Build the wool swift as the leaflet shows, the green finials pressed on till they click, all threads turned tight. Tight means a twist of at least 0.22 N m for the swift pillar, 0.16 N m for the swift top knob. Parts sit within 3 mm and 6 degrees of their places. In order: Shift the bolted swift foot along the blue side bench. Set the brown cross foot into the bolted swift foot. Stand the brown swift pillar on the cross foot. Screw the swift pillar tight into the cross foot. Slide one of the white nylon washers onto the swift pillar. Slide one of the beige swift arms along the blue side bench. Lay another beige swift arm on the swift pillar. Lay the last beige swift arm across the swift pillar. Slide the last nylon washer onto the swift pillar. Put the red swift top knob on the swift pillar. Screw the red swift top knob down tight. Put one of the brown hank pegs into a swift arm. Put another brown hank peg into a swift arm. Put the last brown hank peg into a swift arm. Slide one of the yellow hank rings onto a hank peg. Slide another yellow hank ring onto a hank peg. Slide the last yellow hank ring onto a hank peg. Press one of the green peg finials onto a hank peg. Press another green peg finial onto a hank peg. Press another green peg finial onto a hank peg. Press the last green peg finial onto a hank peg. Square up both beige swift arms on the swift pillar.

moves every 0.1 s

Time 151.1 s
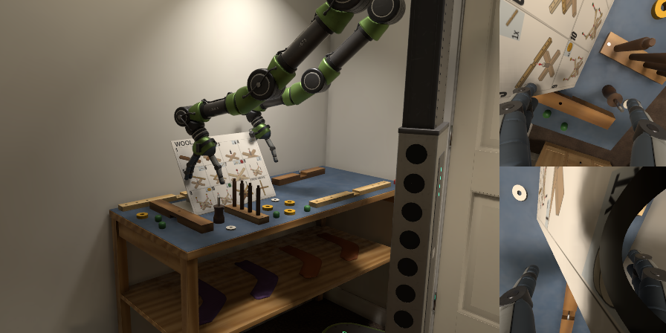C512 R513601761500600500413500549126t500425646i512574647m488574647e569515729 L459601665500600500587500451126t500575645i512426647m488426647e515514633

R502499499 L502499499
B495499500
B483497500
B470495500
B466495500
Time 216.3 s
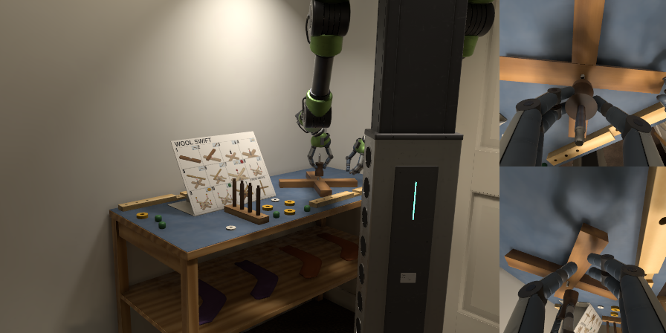C512 R618618775458591498546519414015t500483645i512515647m488515647e665545679 L581611768500600500600500505023t500520645i512480646m488481647e563544681

L500501506
L500501506
L500501507
L500501506500500501500
L500500507
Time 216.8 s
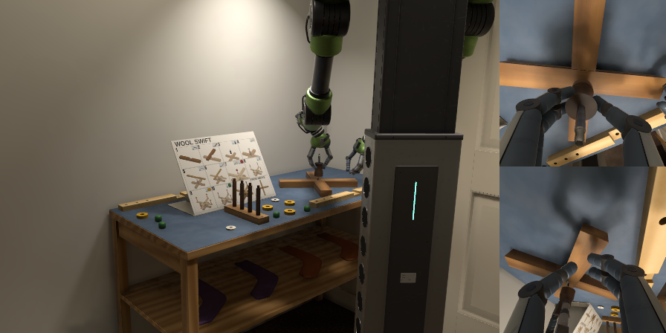C512 R618618775458591498546519414015t500483645i512515647m488515647e665545679 L581612771499600500600501505023t500520645i512480646m488481647e563542685

L500502505
L500504503
L500506500
L500506500
L500506499
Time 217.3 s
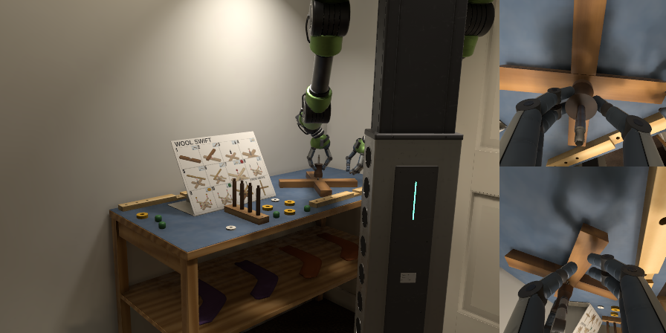C512 R618618775458591498546519414015t500483645i512515647m488515647e665545679 L581614772498600499600502505023t500520645i512480646m488481647e563540687

L500506499
L500506499
L500507499
L500506499
hold
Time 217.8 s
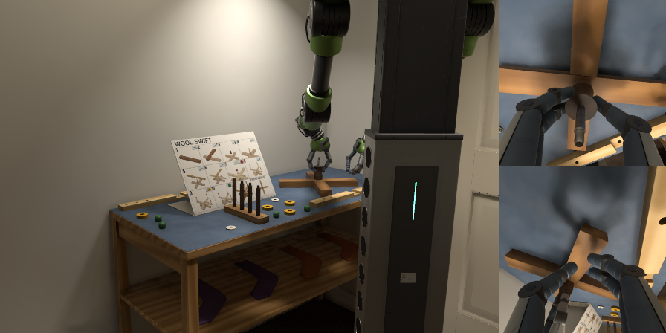C512 R618618775458591498546519414015t500483645i512515647m488515647e665545679 L580617773498600500600502505023t500520645i512480646m488481647e563540688

L500499499
hold
hold
hold
hold
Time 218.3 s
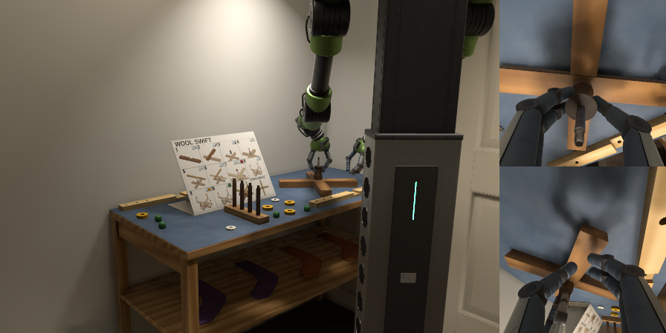C512 R618618775458591498546519414015t500483645i512515647m488515647e665545679 L580617773498600499600502505023t500520645i512480646m488481647e563540688

hold
L500499499500510500500
L500500498500521500500
L500501498500536500500
L500501498500546500500
L500501498500550500500
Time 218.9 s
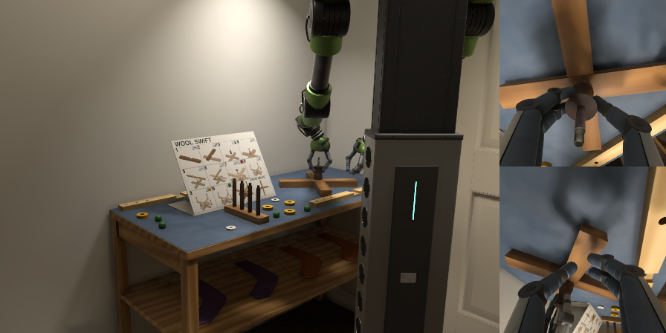C512 R618618775458591498546519414015t500483645i512515647m488515647e665545679 L580617772498600500597502475023t500520645i512480646m488481646e563535694

L500501498499547500500
L501500498499534499500
L501500498499520499500
hold
hold
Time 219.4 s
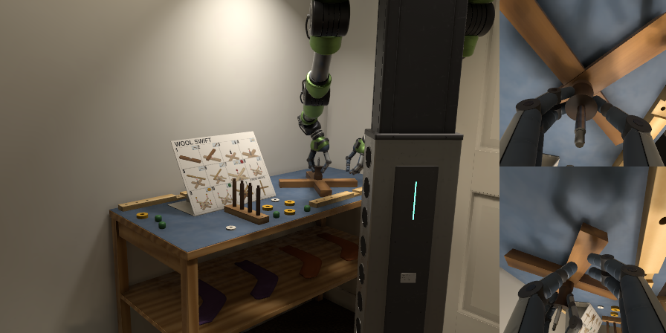C512 R618618775458591498546519414015t500483645i512515647m488515647e665545679 L580617772499600500578501437023t500520645i512480646m488481646e565525704

hold
Li500508498m500509497
L500498498
hold
hold
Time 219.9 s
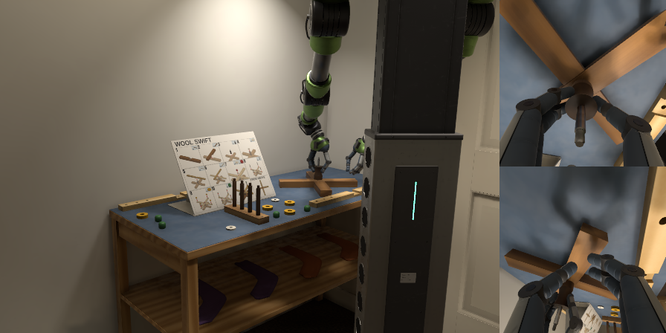C512 R618618775458591498546519414015t500483645i512515647m488515647e665545679 L580617772499600500577501436023t500520645i512480646m488481646e565525704

hold
hold
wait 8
R501508499 L500499498500499500500t500495499i500505499m500505499
R501516500 L501500499501496501500t500499500i500501500m500501500
R501519500500501500500 L501500499501485502500t500501500i500499500m500499500
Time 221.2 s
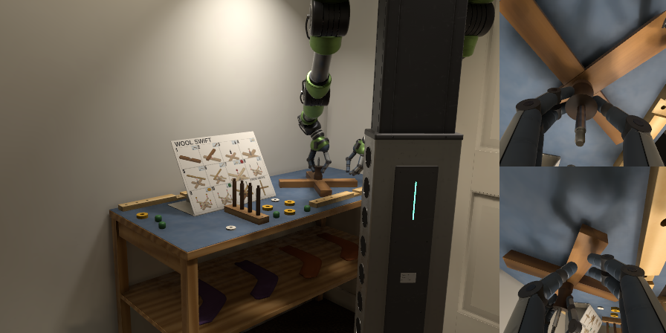C512 R618620775458591498547519414015t500483645i512515647m488515647e664544680 L580617772499600500578501437024t500521645i512480647m488480647e565525704

R501515500 L502500499502473504500t500502500i500497500m500497500
R501510499 L501500499503456505500t500503500i500496500m500496500
R500506499 L501499498502442507500t500506500i500494500m500493500
R500504499 L501498498502432507500t500507500i500495500
R500503498 L502498499501429507500t500504500
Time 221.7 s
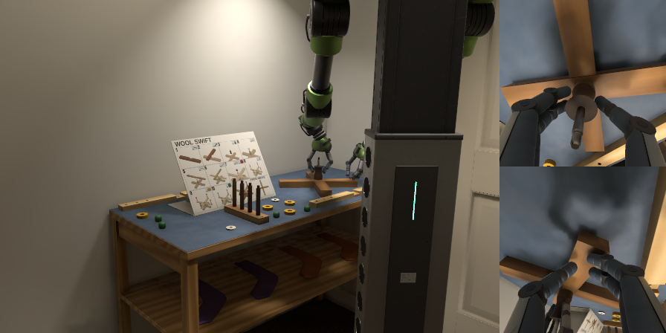C512 R618624775458591498546519413015t500483645i512514646m488515647e664543682 L580617773490600500599510489037t500527645i512474647m488474647e565537691

Ri500502501 L502498500500432506500i500498500
Ri500503501 L502499502499440504500
L502499502500458502500
Ri500503502 L501499500500476501500
Ri500504502
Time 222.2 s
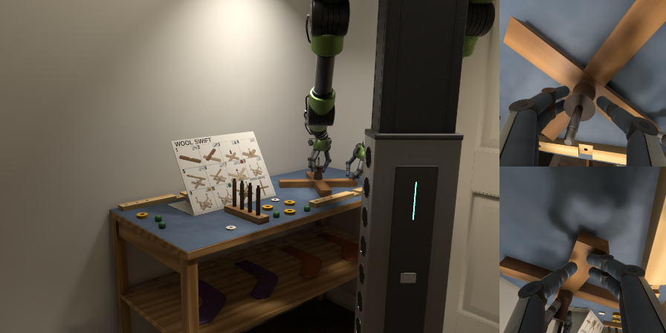C512 R618624775458591498546519413014t500483645i512514645m488515647e664543682 L581617773488599491581515557040t500529645i512472647m488472647e566542683

Ri500505503
L501499499
Ri500506503
Ri500507503 Lt500496500i500504500m500505500
L500500499500501500500t500488500i500512500m500512500
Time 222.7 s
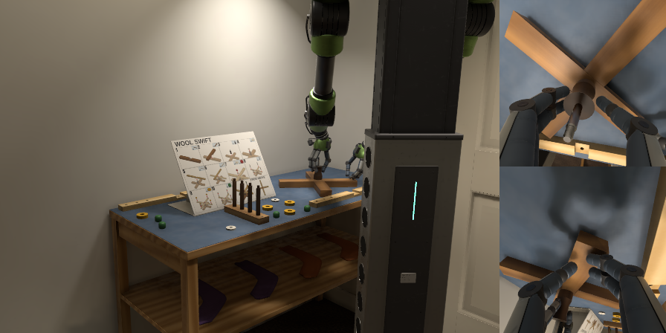C512 R618624776458591498546519413014t500483645i512514646m488515647e664543682 L581616773488599490579516559036t500527645i512474647m488474647e566543683

Ri500508503 L500500499500503500500t500488500i500512500m500512500
L500499499500504500500t500497499i500503499m500503499
Ri500509503 L500499499500507500500t500497498i500503498m500502498
L501500499500516500500t500493496i500506497m500504497
Ri500509504 L501500499500529500500t500492497m500505498
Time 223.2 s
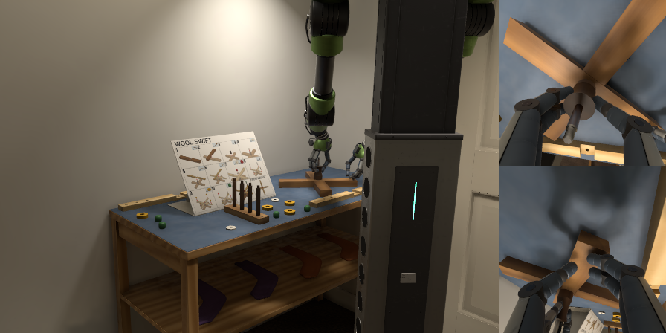C512 R618624776458591498546519413015t500483645i512515646m488515647e664543682 L581617773487599492585516550024t500521644i512478646m488480646e566542683

L501500498500547500500t500491498i500508498m500507499
Ri500509504 L501500497500563500500t500492498
L500500497500573499500i500509498
Ri500510503 L500500497499578499500t500492497m500507498
L500500497499579499500
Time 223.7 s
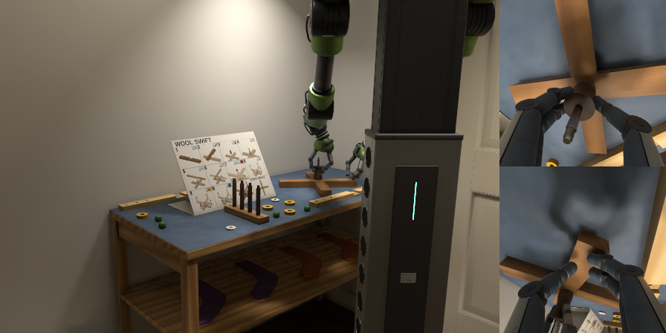C512 R618624776458591499546520413015t500483645i512515647m488515647e664543683 L580617772484599505594517469023t500520644i512479646m488481646e566538690

L500500497499579499500
Ri500511503 L500500497499580499500
L499500497499580500500
L499500497499580500500
L499500498499580501500
